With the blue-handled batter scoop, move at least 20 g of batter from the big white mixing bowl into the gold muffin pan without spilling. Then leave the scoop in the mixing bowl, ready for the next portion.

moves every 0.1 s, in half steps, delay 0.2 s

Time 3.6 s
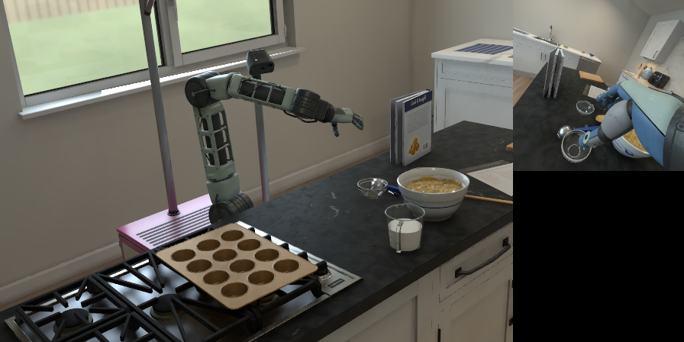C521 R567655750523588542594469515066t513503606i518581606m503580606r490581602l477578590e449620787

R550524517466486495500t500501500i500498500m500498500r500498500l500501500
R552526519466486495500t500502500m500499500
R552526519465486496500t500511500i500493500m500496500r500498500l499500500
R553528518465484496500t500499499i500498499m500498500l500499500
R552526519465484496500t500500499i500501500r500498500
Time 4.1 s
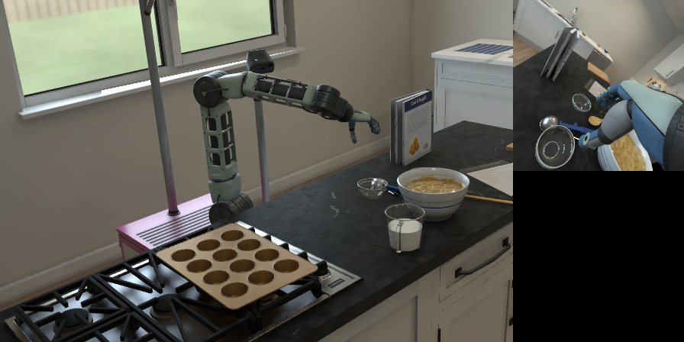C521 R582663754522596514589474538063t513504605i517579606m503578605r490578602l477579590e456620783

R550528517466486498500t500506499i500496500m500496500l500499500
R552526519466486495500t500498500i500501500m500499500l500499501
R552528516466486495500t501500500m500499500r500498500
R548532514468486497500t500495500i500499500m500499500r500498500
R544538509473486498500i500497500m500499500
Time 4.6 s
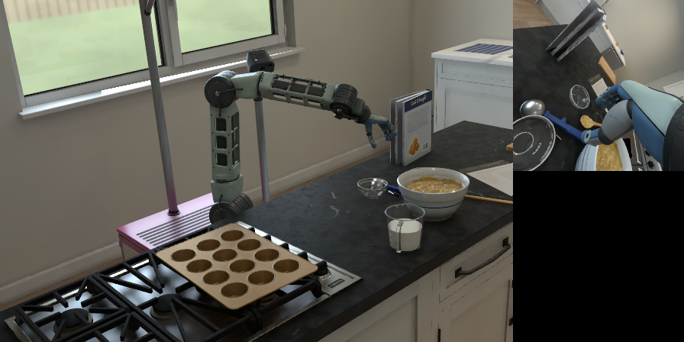C521 R597671758525596486581487557054t513509605i517575606m504574606r490576602l477577591e465620779

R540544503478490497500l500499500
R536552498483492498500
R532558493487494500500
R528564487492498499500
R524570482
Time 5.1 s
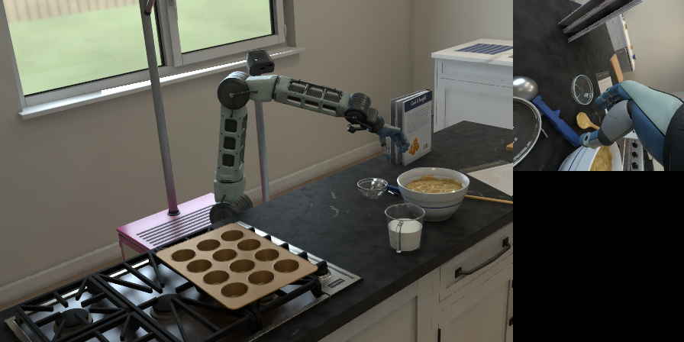C521 R608684758530590469575498566056t513505605i517573606m504574606r490575602l477575591e476620776

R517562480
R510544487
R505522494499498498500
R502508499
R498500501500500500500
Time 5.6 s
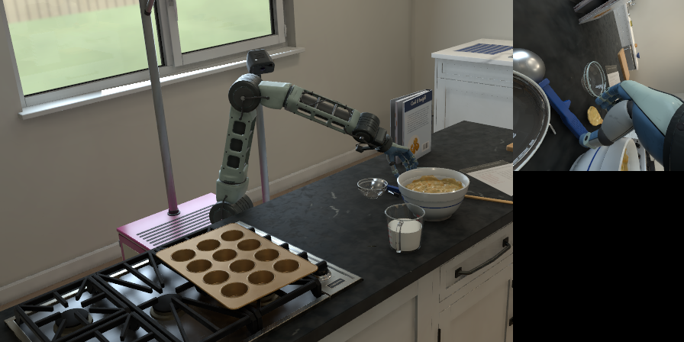C521 R614699753530589467574500567056t513505605i517573606m504574606r490575602l477576591e485622771

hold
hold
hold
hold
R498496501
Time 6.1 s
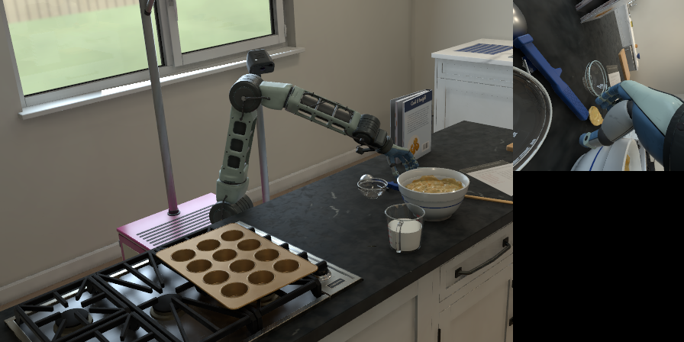C521 R614700753531589467574500567056t513505605i517573606m504574606r490575602l477576591e486623771

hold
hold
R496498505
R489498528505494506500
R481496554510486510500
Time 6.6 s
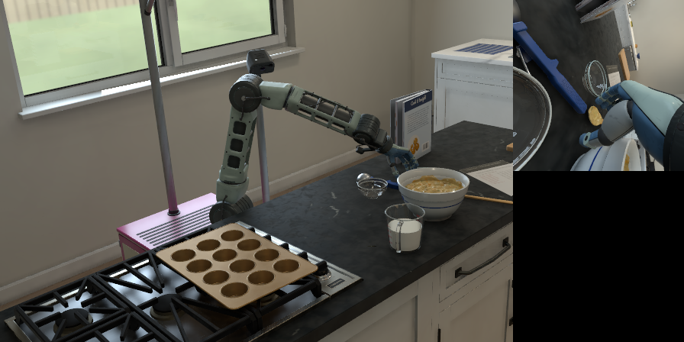C521 R614700753531589467574500567056t513505605i517573606m504574606r490575602l477576591e486623771

R479496566511484512500
R478498564511486512500
R483498550510490510500
R488498534508492507500
R493498518
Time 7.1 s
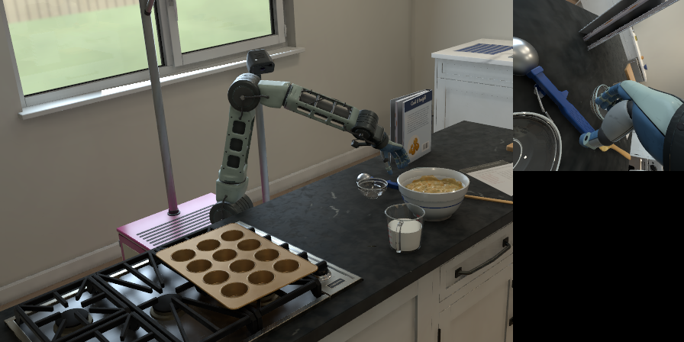C521 R609700768525594478566500575056t513505605i517573606m504574606r490575602l477576591e484622772

hold
hold
hold
R503516500494500495500t500502500i500501500m500499500r500497500l500498501
R504536502489502488500t500510500i500496500m500497500r500495500l500496501
R504542502488502487500t500504500i500497500m500496500
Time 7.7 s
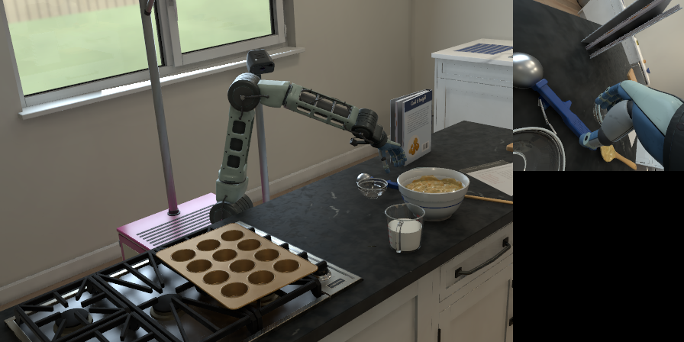C521 R608700771524595481564500577056t513505605i517573606m504574606r490575602l477576591e484622773

R506540501488502487500
R506534498493500490500t500502500i500501500
R506528498495500494500t500507499i500498499m500498499
R506522495t500501500i500501500m500499500
R505520494t500497500i500499500
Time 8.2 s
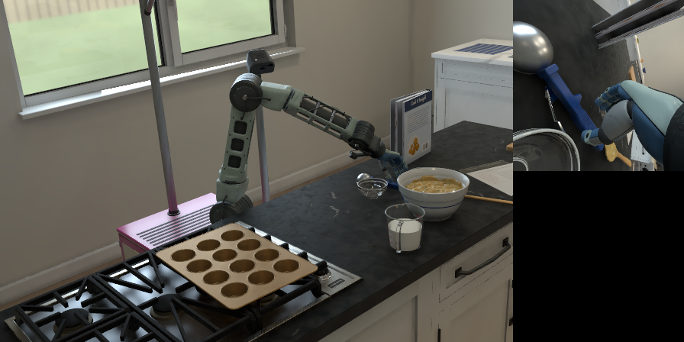C521 R610710770533590471565500576047t513511605i517571606m504570606r490570602l477572592e485622772

R505514496
R502506499
R500502500i500499500
hold
hold
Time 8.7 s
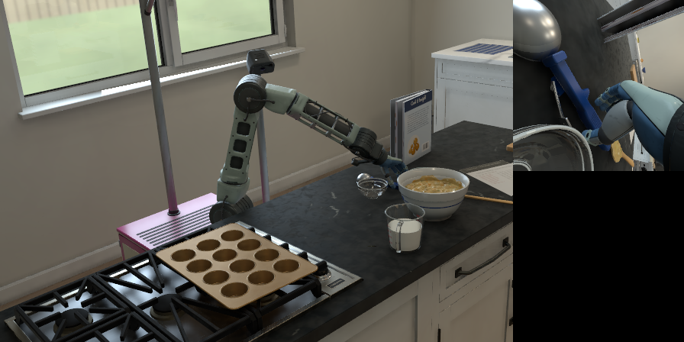C521 R612715769534589470565500576047t513510605i517570606m504569606r490570602l477572592e488623770

hold
Ri500499500r500499500l500499500
hold
Rt500505500i500496500m500495500r500495500l500497499
Ri500495500l500497499
Ri500495500m500495500r500495500l500497500
Rt500504500i500494500m500494500r500495500l500494500
Rt500504500i500494500m500494500r500495500l500494500
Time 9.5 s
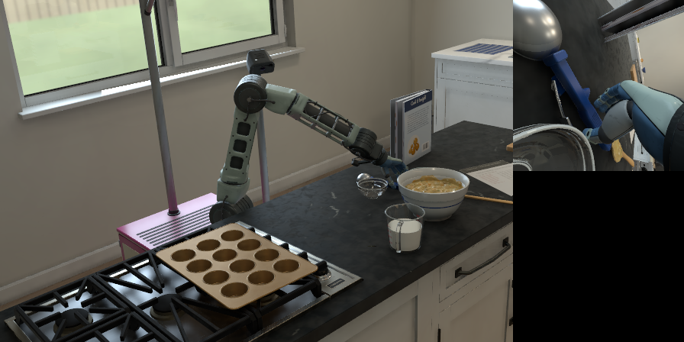C521 R612715769534589470565500576039t513514605i517565606m504564606r490565602l477568591e489623770

Rt500504500i500494500m500494500r500495500
Rt500504500i500494500m500494500r500495500l500495500
Rt500505500i500494500m500494500r500495500l500495500
Rt500505500i500494500m500494500r500495500l500495500
Rt500505500i500493500m500499500r500495500l500495500
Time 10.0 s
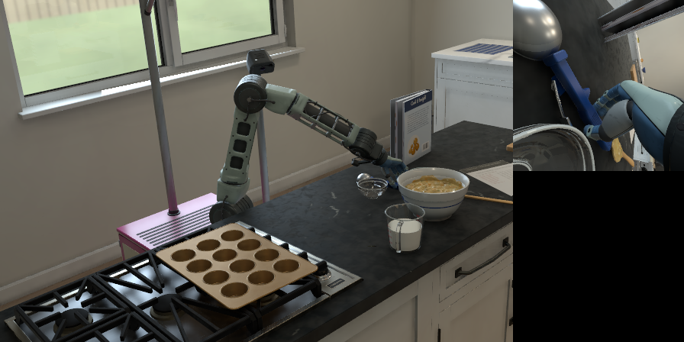C521 R612715769534589470565500576025t513519605i517556606m504556606r490558602l477560592e489623770

Rt500506499i500496499m500498499r500492500l500492500
Rt501515496i500492497m500496498
Rt502524492i500488495m500493497
Rt502524491i500487495m500493497
R499490506t502525491i499485495m500491497r500498500l500498500
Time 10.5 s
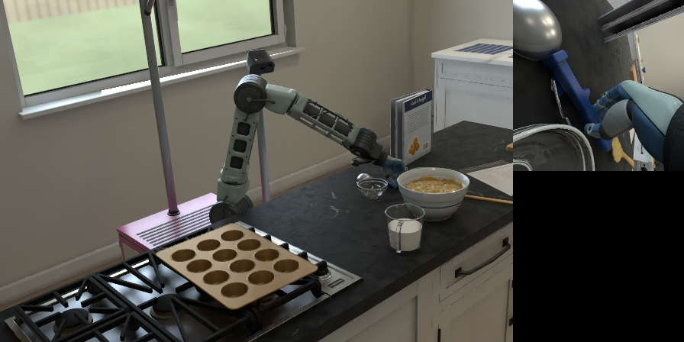C521 R612715769534589470565500576020t513521605i518553606m504554606r490549602l476551592e489623770

R500476513
R500458517m500490496
R500444520t502523491i499484494
R493436518497502502500
R483436508493502508500
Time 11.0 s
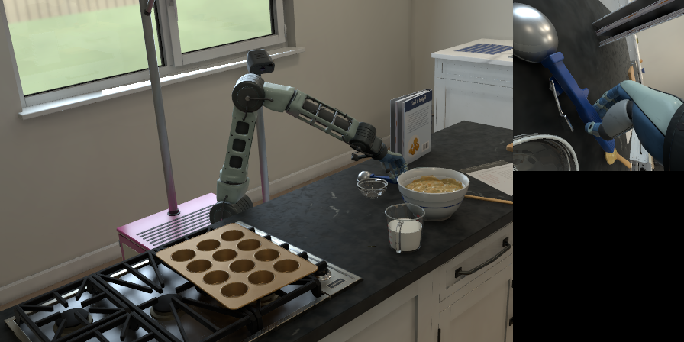C521 R612709771534589470565500576019t513523605i517554606m503554606r490546602l476548592e487623772

R471438492487504512500
R456448471482506519500
R445454456478508524500
R442458449476508525500
R441464447475508526500
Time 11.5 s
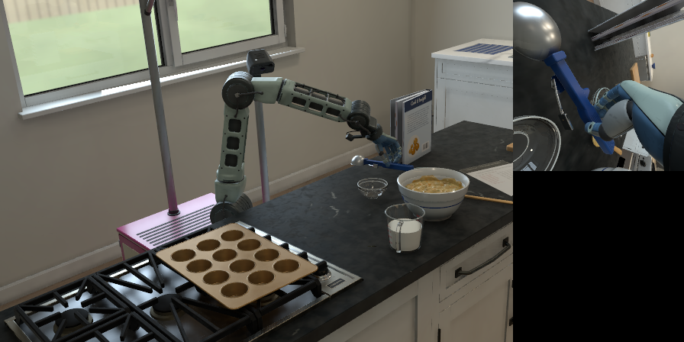C521 R604694768523588459567516573018t514523604i517554606m503554605r490546602l477548592e478621777

R442470449475508526500
R443478450473510528500t500523492m501491497
R444488452474510529500
R445494453474508529500
R448500454475508526500
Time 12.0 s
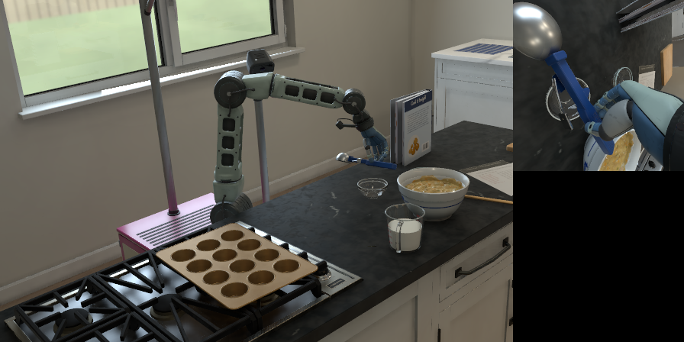C521 R588686753498579438564549559018t514523604i517554606m503553606r490546602l477548592e472620778

R448504454475508526500
R449506455474508529500
R448508457474508529500
R448508457476508528500
R448506454475508526500
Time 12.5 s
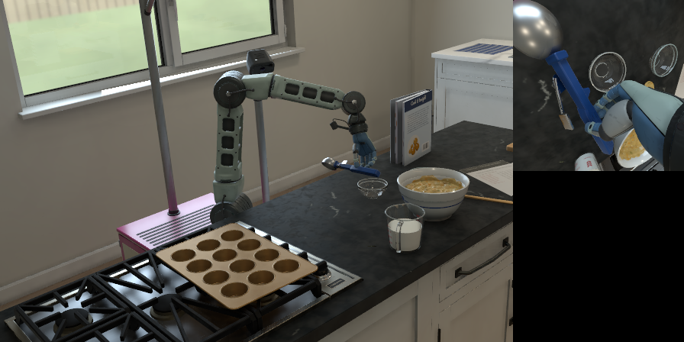C521 R574686741477560424554573542019t513523604i517554606m503554606r490546602l477548592e472620778

R449508455475508526500
R449508455476508528500
R448508454474508529500t499523492
R448508454473508528500
R447508455475508526500
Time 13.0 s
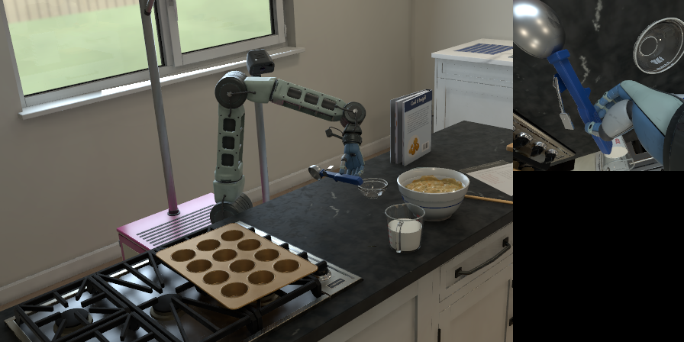C521 R558688726457530415533593516019t513523604i517554606m503554606r490546602l477548592e473620778

R445508453476508528500
R445506453476508528500
R447506452475508526500
R447508452475508526500
R447508452475508526500
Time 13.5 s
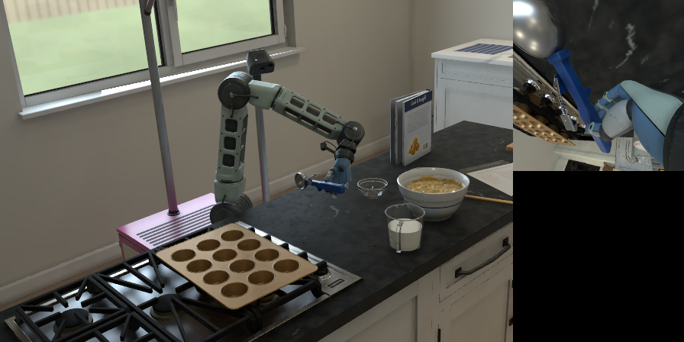C521 R543689713447497415509599491019t513523604i517554606m503554606r490546602l477548592e476621776

R445506453475508526500
R448508457476508525500
R451512457478508524500
R461518464480506520500
R470528473486504515500
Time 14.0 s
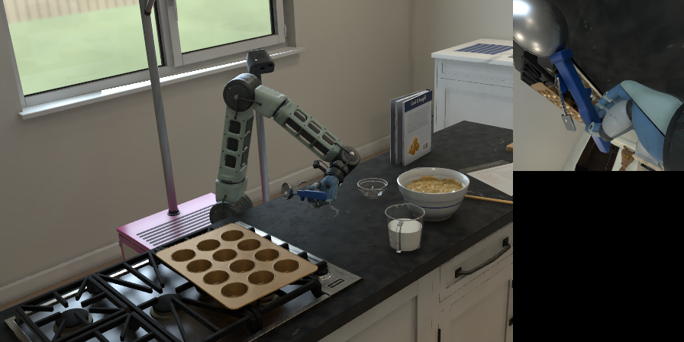C521 R529691699446464424483593468019t512523604i517554606m503554606r490546602l477548592e481622772

R481536484492502509500
R489542496
R496540501498500501500e536510491
R498530501
R498516501
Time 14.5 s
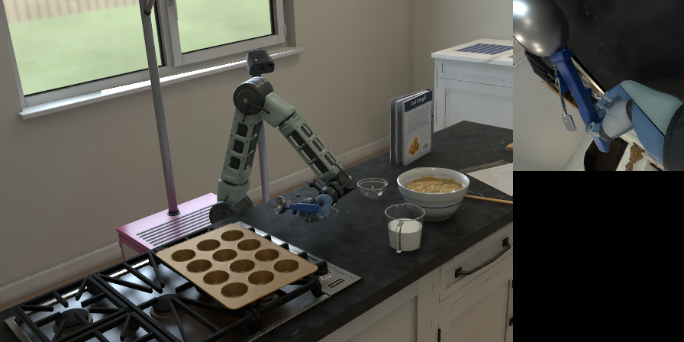C521 R523700694448452430473588460019t512523604i517554606m503554606r490546602l477548592e490624766

R498504501
hold
hold
R498498501
Rt500512497i500492498m501495498
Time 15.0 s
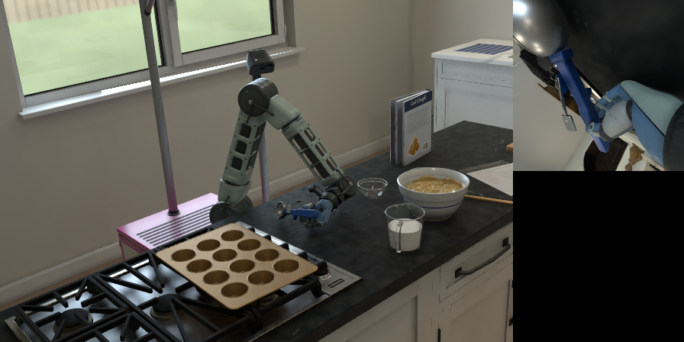C521 R523704694448452430473588460019t512523604i517554606m503554606r490546602l477548592e494625765

Rt501500500i500499500m500499500
Rt500499500i500502500m500502500r500502500l500502500
Rt500498500i500503500m500503500r500503500l500503500
Rt499497500i500503500m500504500r500505500l500505500
Rt499493500i500507499m500508499r500508500l499510500
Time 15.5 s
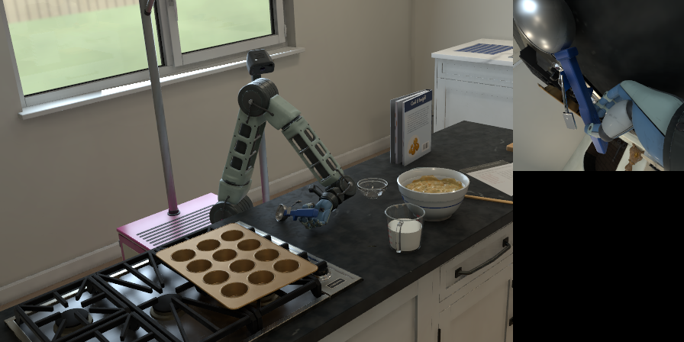C521 R523704694448452430473588460022t513521604i517556606m503556606r490547602l476549592e494625765

Rt500493500i500508499m500509499r500513500l500512501
Rt500496500i501506499m500507498r500512500l500512500
Ri501502500m500504498r500510499l501508500
Rm500501499r500510499
Rm500498500r500507499
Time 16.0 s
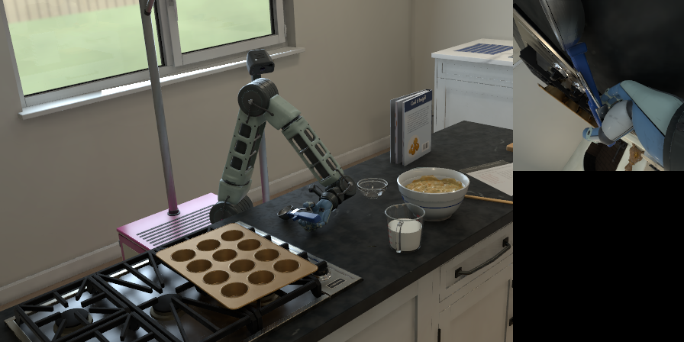C521 R523704694448452429473588460039t512514604i517565605m503567605r490562602l476564592e494625765

Rm500496501r500504500
R500498503506502495500m500495501r500497501
R501500502519506486500r500495501
R501500502527508480500m500497500
R498498501529506478500
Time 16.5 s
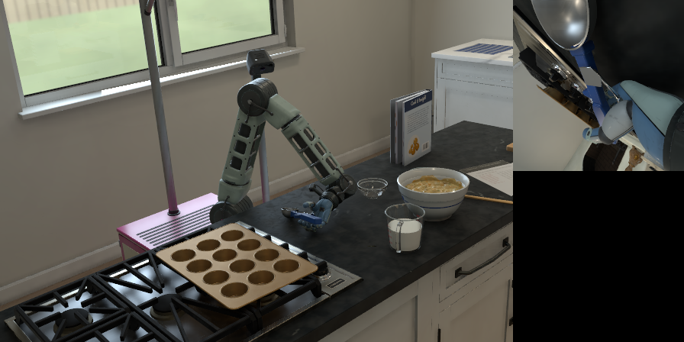C521 R524704694446456428475590464038t512514604i518564605m503565606r490568602l477566592e494625765

R498498501530506477500m500497500
R498498501530508477500
R500500500529508476500m501498499
R500500500525510474500
R500500500522510473500
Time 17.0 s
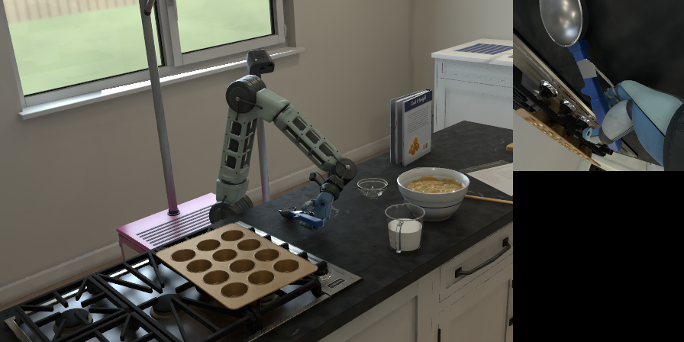C521 R524706694435490425494599492037t512514604i518564605m503563606r490565602l477566592e484623768

R499502498521512472500
R499504498520514470500
R499502498520514470500m499500500
R500502497520514470500
R500502497518514471500
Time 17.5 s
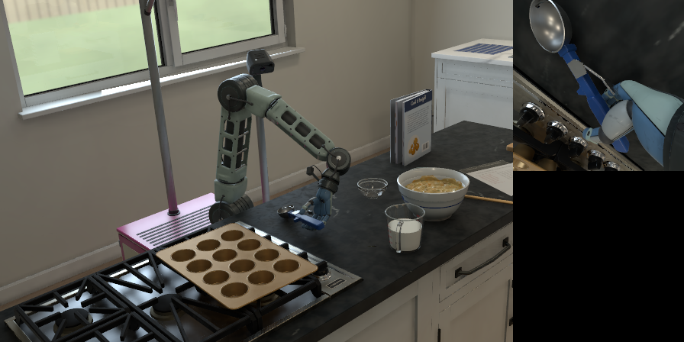C521 R524708694429523434520597512037t512514604i518564605m504563605r490565602l477566592e478621769

R499502498521512472500t500499500m500501500l500501500
R498500497523512470500m500502500
R498502497524512472500i500501500m500503500r500501500l500502500
R498502497522512473500m500502500
R498500497522510473500t500498500i500502500r500502500
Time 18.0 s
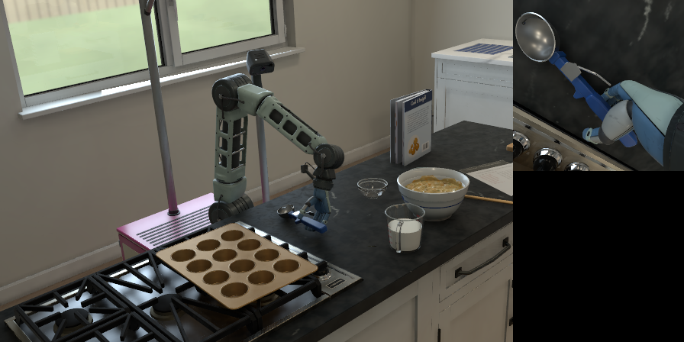C521 R524710693432554451548584526039t512514604i518565605m503565605r490565602l477567592e473621770

R496500498525510474500
R496500498527510472500i499502499m500501500r500502500l500501500
R498500497526508475500i500501500r500501500
R498500497528508477500t500499500m500501500r500501500l500502500
R498500497530508477500m500501500r500501500
